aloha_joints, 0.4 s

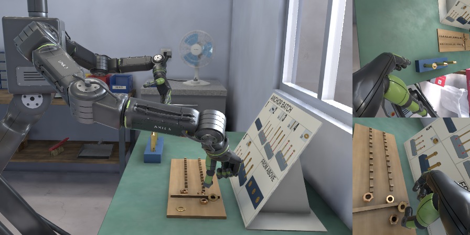R joints 43 56 -36 46 103 -72 -68, 507 -485 54, -6 12 -99, 75 66 4, 23, tips 16 21 107, 17 73 108, 6 44 74, -10 40 66, -22 39 60. L joints 55 47 -50 77 110 -85 38, 466 182 189, -65 -67 -36, -68 31 66, 96, tips 15 12 123, 21 -106 124, 4 -106 125, -13 -107 122, -28 -104 102. Torso joints 439. Base. Camera 186 -1312 441, 24 94 -23, 97 -24 2
[0.960, 0.820, -0.879, 1.344, 1.924, -1.492, 0.663, 1.00, 0.015, 0.012, 0.123, 0.021, -0.106, 0.124, 0.004, -0.106, 0.125, -0.013, -0.107, 0.122, -0.028, -0.104, 0.102, 0.756, 0.970, -0.621, 0.809, 1.795, -1.249, -1.184, 0.24, 0.016, 0.021, 0.107, 0.017, 0.073, 0.108, 0.006, 0.044, 0.074, -0.010, 0.040, 0.066, -0.022, 0.039, 0.060, 0.439, 0.000, 0.000, 0.000]

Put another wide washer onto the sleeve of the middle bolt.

[0.960, 0.819, -0.879, 1.342, 1.923, -1.492, 0.663, 1.00, 0.015, 0.012, 0.123, 0.021, -0.106, 0.124, 0.004, -0.106, 0.125, -0.013, -0.107, 0.122, -0.028, -0.104, 0.102, 0.643, 1.033, -0.581, 0.937, 1.817, -1.097, -0.863, 0.23, 0.016, 0.020, 0.107, 0.017, 0.073, 0.108, 0.006, 0.044, 0.074, -0.010, 0.040, 0.066, -0.022, 0.039, 0.060, 0.439, 0.000, 0.000, 0.000]
